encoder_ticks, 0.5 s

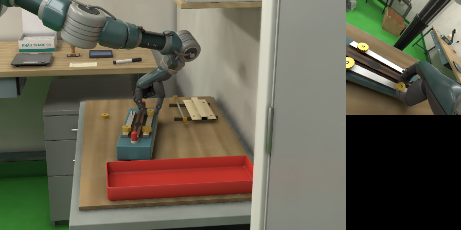R joints 65 27 -81 55 99 -101 -136, 525 -154 81, 1 2 -100, -96 29 0, 17, tips 17 28 124, 24 59 126, 7 61 125, -10 42 56, -22 42 51. Torso joints 791. Base. Camera 415 -1785 623, 10 94 -32, 99 -11 0
2790,2355,1128,2674,3179,895,501,17,17,28,124,24,59,126,7,61,125,-10,42,56,-22,42,51,791,0,0,2048

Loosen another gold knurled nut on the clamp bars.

2777,2377,1155,2690,3199,929,600,24,17,24,124,24,63,126,7,65,126,-10,41,56,-22,42,51,790,0,0,2048
